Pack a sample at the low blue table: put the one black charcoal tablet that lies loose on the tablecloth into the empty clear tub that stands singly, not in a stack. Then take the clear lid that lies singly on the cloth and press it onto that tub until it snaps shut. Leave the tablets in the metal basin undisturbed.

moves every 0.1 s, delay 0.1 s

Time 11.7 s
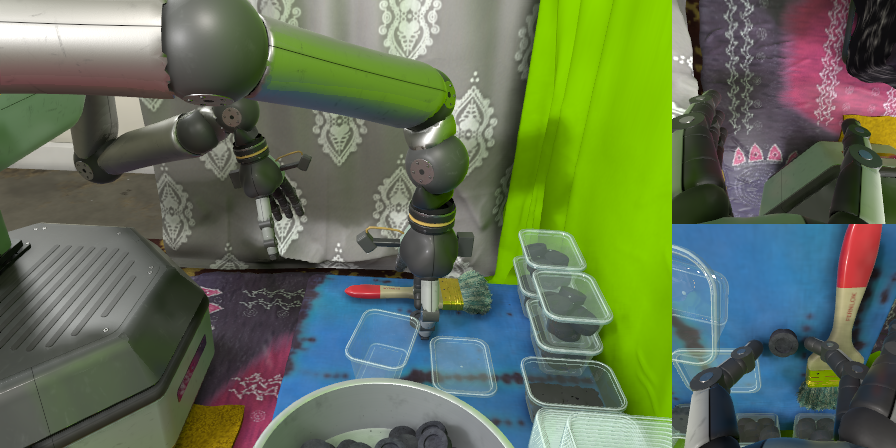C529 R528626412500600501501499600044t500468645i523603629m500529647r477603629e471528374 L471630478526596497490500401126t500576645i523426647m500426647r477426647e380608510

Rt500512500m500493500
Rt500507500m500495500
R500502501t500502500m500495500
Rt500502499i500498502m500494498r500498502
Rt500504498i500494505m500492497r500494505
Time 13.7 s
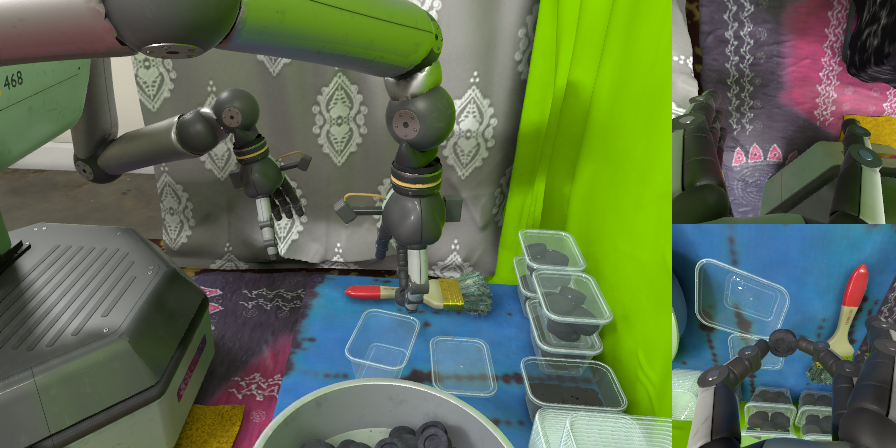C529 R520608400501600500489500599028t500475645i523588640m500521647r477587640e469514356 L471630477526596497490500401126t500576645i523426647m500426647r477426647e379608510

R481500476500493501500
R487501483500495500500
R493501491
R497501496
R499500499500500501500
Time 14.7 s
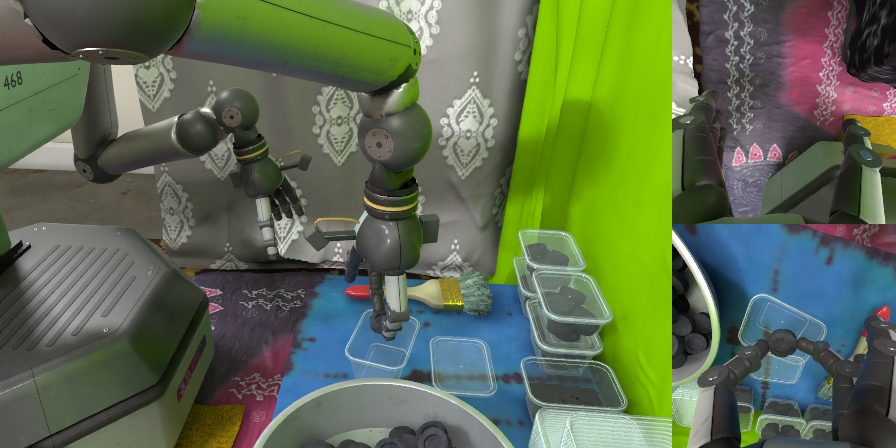C529 R513611390500600501480499598028t500475645i523587640m500521647r477587640e465512341 L471630477526596497490500401126t500576645i523426647m500426647r477426647e380608510

R501521499
R500521500
R500520500
R500516500
R499512500
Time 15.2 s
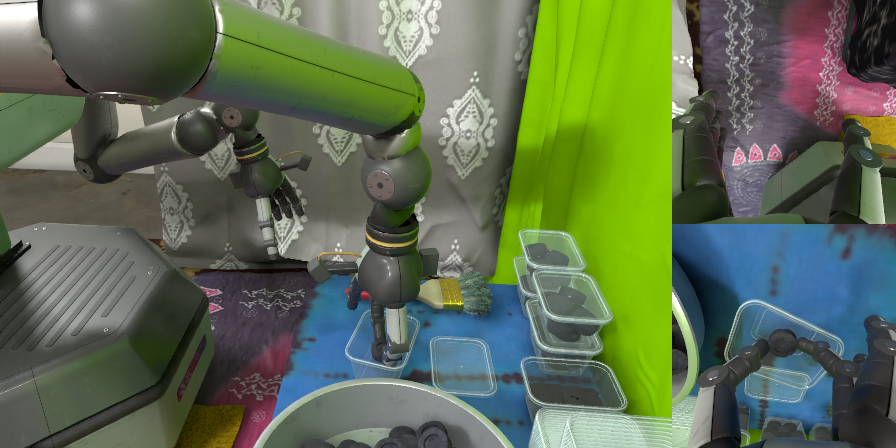C529 R513621390499600500481500598028t500475645i523587640m500521647r477587640e466519343 L471630478526596497490500401126t500576645i523426647m500426647r477426647e380608510

R500507500
hold
hold
R499500500
Rt500504499m500495499
Rt500501500m500498500
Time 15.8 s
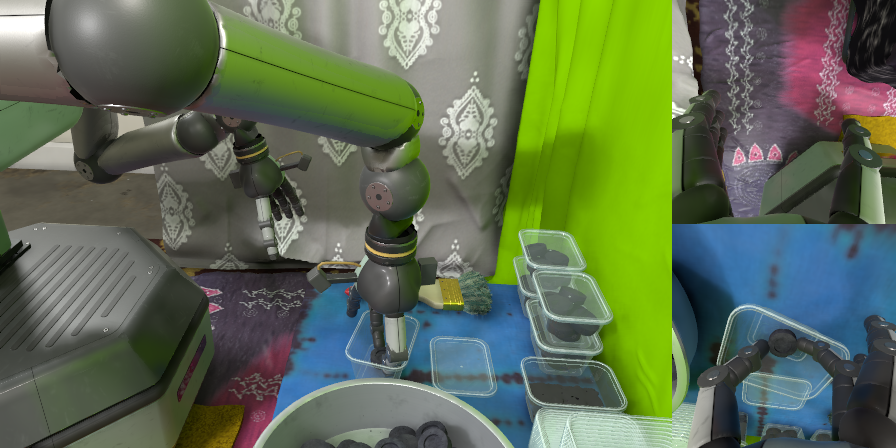C529 R513624390500600500481500598028t500475645i523587640m500521647r477587640e466521344 L471630478526596497490500401126t500576645i523426647m500426647r477426647e380608510

R500499500t500499500m500501500
hold
R500498500t500499500
R500492500t500499500m500501500
R500484500t500497500m500503500
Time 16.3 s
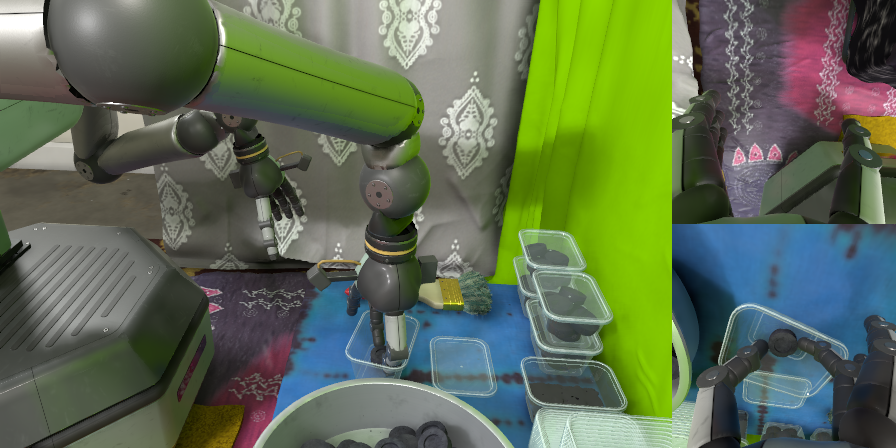C529 R513623390500600500481500598031t500473645i523587640m500523647r477587640e466521343 L471630477526596497490500401126t500576645i523426647m500426647r477426647e380608510

R500476500t500497500e497481497
R502472500t500498500i500504498m500503500r500504498e497479499
R513475500500504500500t500500499i500509494r500509494e500485506
R526482500500509500500t500501500i500511493r500511493e504492516
R536493499500512500500i500510492r500510492e508501527
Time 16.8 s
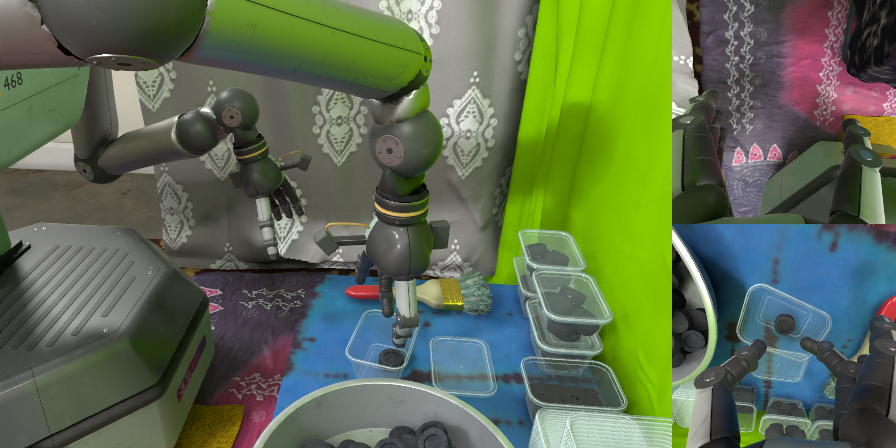C529 R517610390500600500485500599037t500471645i523593637m500526647r477592637e466513343 L471630478527596497490500401126t500576645i523426647m500426647r477426647e380609510

R541502499500514499500i500507494r500508494e510508536
R538504500500513499500r500505496
R531502500500510499500i500503498
R522503499500507499500r500501499
R513502499499504499500
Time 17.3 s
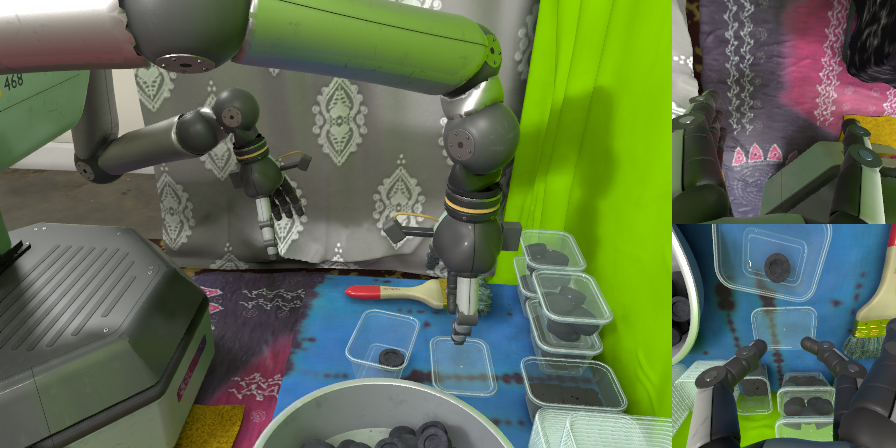C529 R536610390500600501507499600037t500472645i523602629m500526647r477602629e470518361 L471630477526596497490500401126t500576645i523426647m500426647r477426647e380609511

R506501499
hold
Rr500502498
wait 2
Rt500493502i500496503m500507502r500499501
Rt500478504i500487509m500522503r500490507
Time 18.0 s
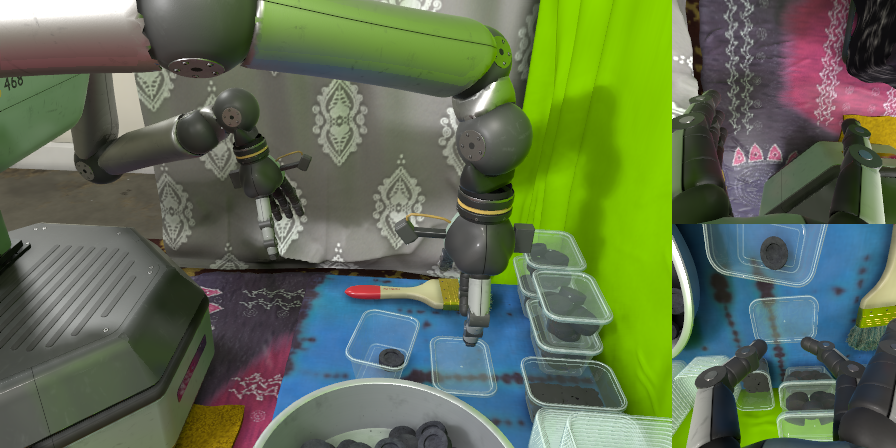C529 R539611389500600500509500600037t500472645i523602629m500526647r477601631e471520366 L471630478526596497490500401126t500576645i523426647m500426647r477426647e380609511

Rt500462502i500478514m500533502r500484511
Rt500462499i500477513m500540498r500480512
Rt500469496i500483509r500482509
Rt500481496
Rt500489497m500506498
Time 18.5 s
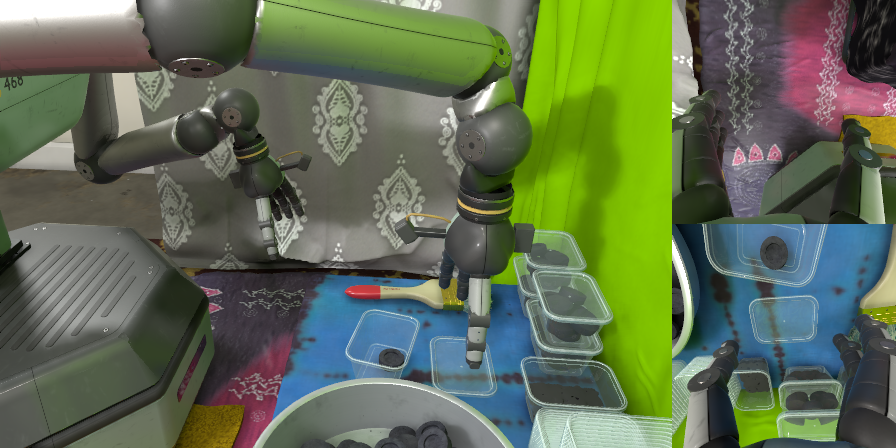C529 R539610389500600500509500600116t500434648i523578645m500568649r477581644e471520366 L471630478526596497490500401126t500576645i523426647m500426647r477426647e380609510

hold
R500502500t500500499i500497500m500500499r500497500
R500509500500501500500t500505500i500494501m500496500r500494501
R499518501i500495500
R499526501t500501500i500499500m500499500r500499500
